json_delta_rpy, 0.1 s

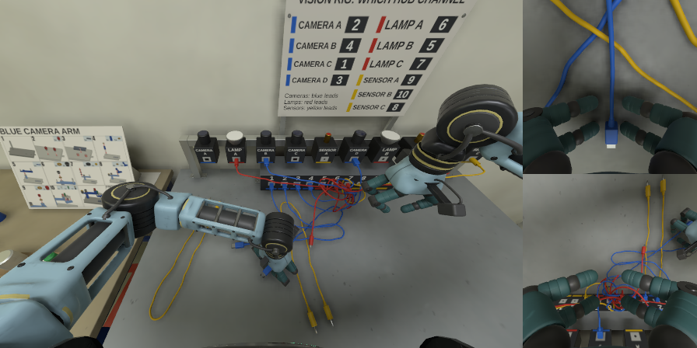R 351 -288 233, 0 -1 -100, 0 100 -1, 25, tips 19 -21 109, 19 21 109, -19 21 109, -19 -21 109. L 297 -38 -7, 0 0 -100, -73 -69 0, 25, tips 19 21 109, 19 -21 109, -19 -21 109, -19 20 109. Base. Head 0 47. Camera 133 -2 573, 68 0 -73, 0 -100 0

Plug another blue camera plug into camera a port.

{"right": {"grip": 0.23}}
